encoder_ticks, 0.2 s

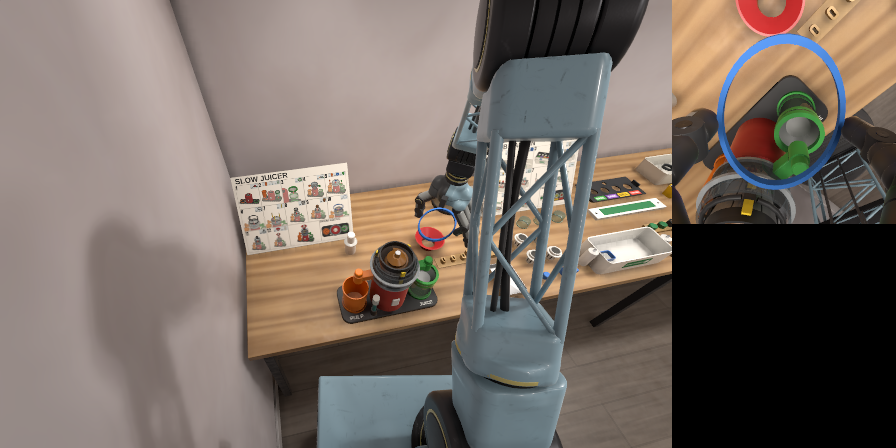R joints -4 30 -19 115 16 36 101, 637 -120 266, 1 -1 -100, -59 -81 0, 102, tips 0 -67 176, 30 105 171, 0 58 178, -30 104 171. Torso joints 597. Base. Camera 18 203 985, 65 -1 -76, -1 -100 0
2007,2394,1835,3357,2226,2458,3196,102,0,-67,176,30,105,171,0,58,178,-30,104,171,597,0,0,2048

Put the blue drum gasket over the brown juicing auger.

1936,2338,1807,3420,2223,2460,3290,83,0,-61,176,30,105,171,0,52,178,-30,104,171,597,0,0,2048
